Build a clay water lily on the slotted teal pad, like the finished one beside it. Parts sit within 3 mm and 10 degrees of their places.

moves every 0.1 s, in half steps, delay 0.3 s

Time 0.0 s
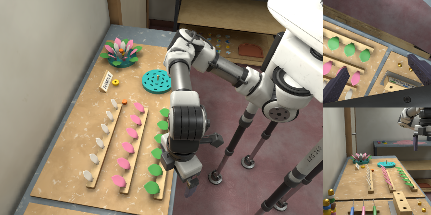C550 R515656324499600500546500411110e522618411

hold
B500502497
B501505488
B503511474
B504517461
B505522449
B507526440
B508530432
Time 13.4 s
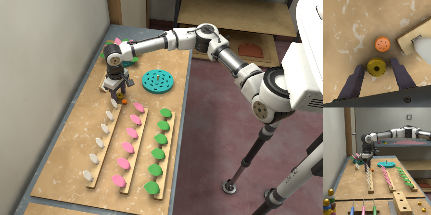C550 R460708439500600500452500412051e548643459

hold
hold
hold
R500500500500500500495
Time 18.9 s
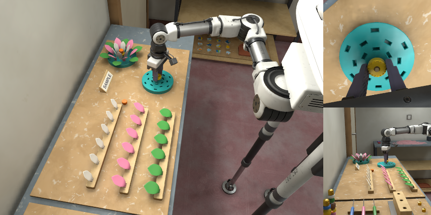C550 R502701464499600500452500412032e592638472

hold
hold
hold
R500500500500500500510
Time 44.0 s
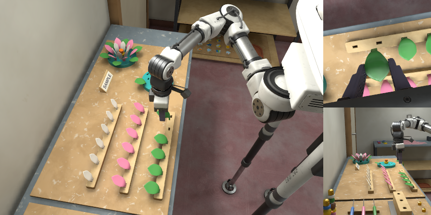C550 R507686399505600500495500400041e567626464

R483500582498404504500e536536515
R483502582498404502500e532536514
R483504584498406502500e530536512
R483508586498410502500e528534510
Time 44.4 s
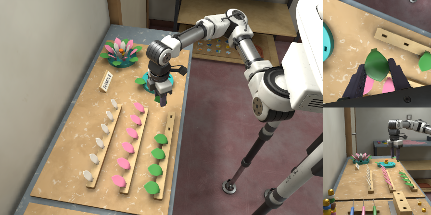C550 R504684415503600502550500413041e574633468

R485520580498428502500e526528508
R487532566500452502500
R493544542500474500500
R498550520
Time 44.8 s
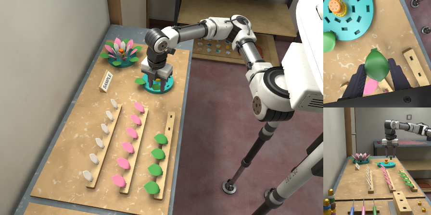C550 R501685432500600501592500462041e580640471

R500540506
R502526500
R500512500
hold
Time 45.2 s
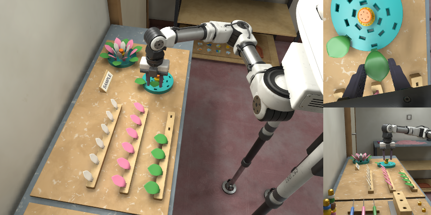C550 R499693442500600501599500484041e583646472

hold
hold
R500502498
R500504498
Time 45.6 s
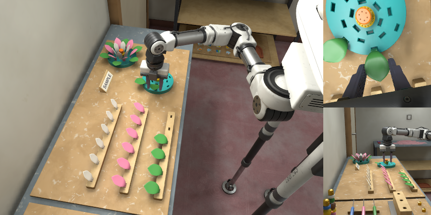C550 R499696442500600501599500484041e583648472

R500508498
R500510500
R500510500
R500510500
R500512500
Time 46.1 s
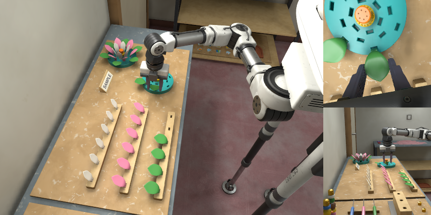C550 R499697442500600501599500484041e583649472

R500512502
R500510502
R500508500
R500508500
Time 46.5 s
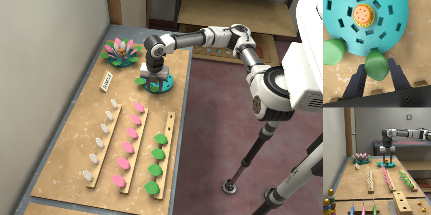C550 R499700442500600501599500484041e583650472

hold
hold
hold
R500500500500500502510
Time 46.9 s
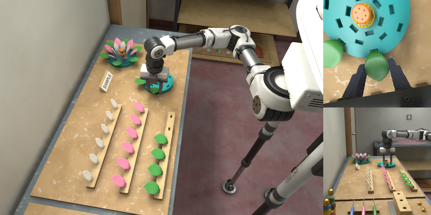C550 R499701442500600501599500484041e584651472

R500500500500500502507
hold
hold
hold
hold
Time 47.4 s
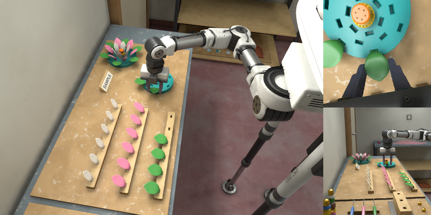C550 R499701442499600501599501484041e584651472

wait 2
R500484500
R500466500
R500452500e494468498
R502446496500504498500e494464498
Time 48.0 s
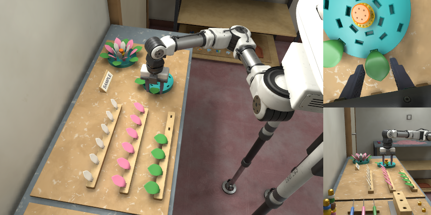C550 R499701442499600501599501484048e584651472

R504448472502520498500e486464496
R505454442502540500506e480464494
R507468410502564500500
R510482392502582498500
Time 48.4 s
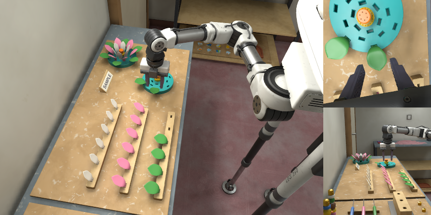C550 R499691442500600501598500482048e583646472

R510494386502592496500e446466485
R510498386504596498500e440460479
R510500386502598498500e438460475
R512502384502598498500e436462471
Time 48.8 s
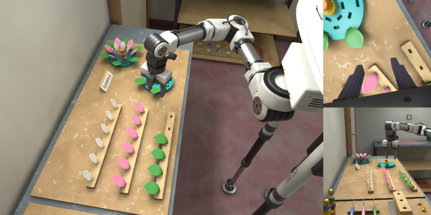C550 R501686423501600502579501439054e577640470

R510504384500592498500e431462465
R510510386500582498500e431468463
R509522404500562498500e437480465
R507536428498540498500e450496471
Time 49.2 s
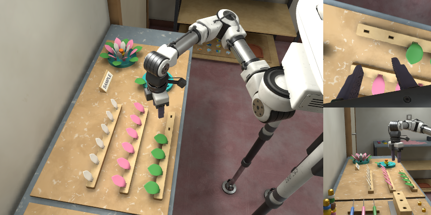C550 R504686399504600502523501403054e564631465

R503542460498520500500
R500540486
R500530498
R500518500
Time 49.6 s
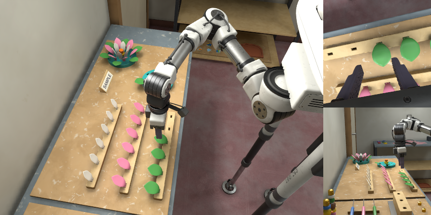C550 R505691381506600499485500401054e551626458

R500508500
hold
hold
hold
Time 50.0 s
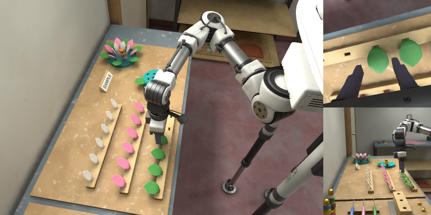C550 R505697380506600499483500401054e549629457

R500510498
R502520496
R504524496
R502522498
R500516500
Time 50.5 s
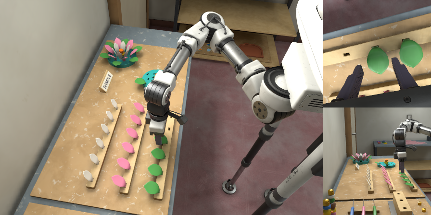C550 R505698380505600499484500401054e549630457

R500510500
hold
hold
R500500500500500500485
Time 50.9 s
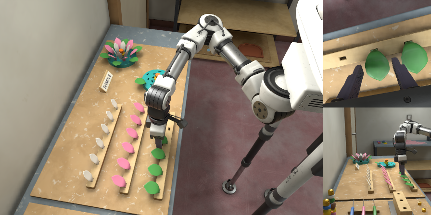C550 R506702380506600499484500401054e548632457

hold
hold
hold
hold
hold
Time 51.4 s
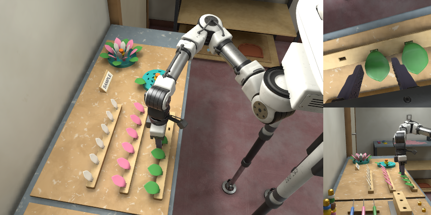C550 R506702380506600499484500401045e548632457

R500500500500500500497
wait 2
R500492500
R498482500
R498466500
R500454500e508474498
R500442500e510466496
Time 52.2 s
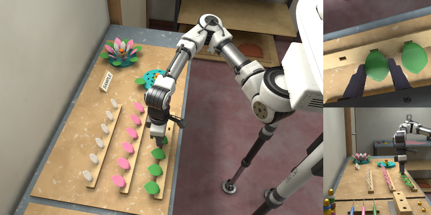C550 R506701380505600499484500401041e548632457

R500440500
R500460500
hold
hold
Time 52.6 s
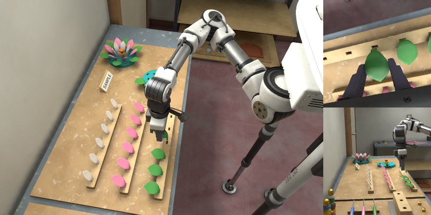C550 R506691380505600499484500401041e550628457

hold
R504486520500480500500
R509474544500458500500
R515474572498430500500e557520535
R519484588498412500500e571534543
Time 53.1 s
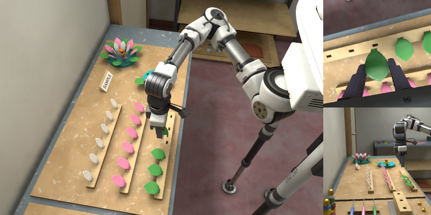C550 R506688380506600499484500401041e550625457

R519492594498398502500e575544541
R519496592498392502500e575550537
R519500590498390500500e572550531
R517500586498390500500e574528523
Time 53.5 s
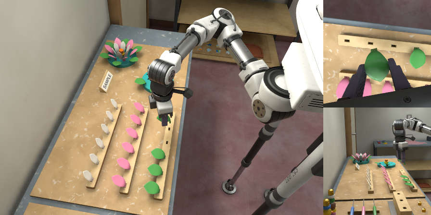C550 R508683393505600501527499404041e561629463

R517500584498390500500e578508517
R517500584498392502500e580516515
R519500586498392502500e572536511
R517502590498390500500e568544509
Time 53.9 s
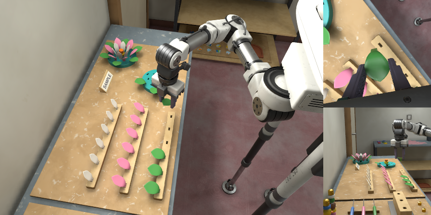C550 R512683411502600502586499449041e576639470

R519504594498390500500e566548505
R521510598498396500500e566542501
R519522590498416500500e564510497
R517538576500440500500e556482493
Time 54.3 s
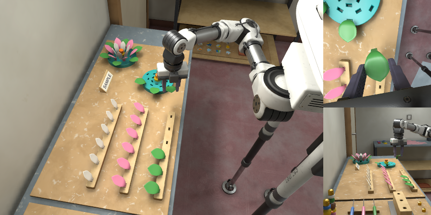C550 R516683429499600502597500523041e592645472

R509548546502466500500e542474495
R500552520e516492498
R496540504e502504500
R498528500
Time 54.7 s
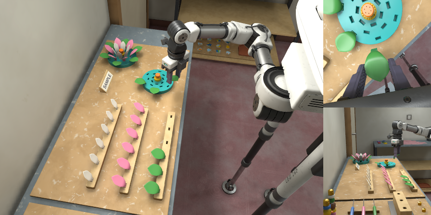C550 R519687447499600501568500574041e604648472

R500512498
hold
R500500500
hold
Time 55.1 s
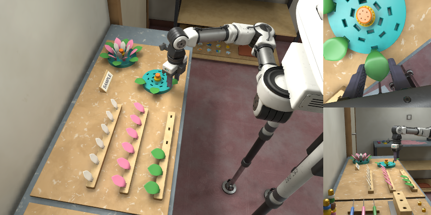C550 R519696450499600501563500578041e607648472

hold
R500502500
R500506500
R500510500498500500500
R500510500
R500512502
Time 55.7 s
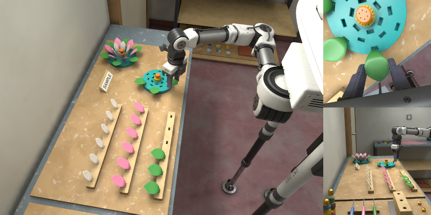C550 R519696450498600502563500577041e607648472

R500512500
R500512500
R498510500
R498510502
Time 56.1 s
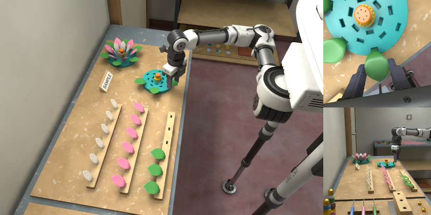C550 R519699450498600501563500577041e607650472

R500508500
R500506500
R500502500
hold
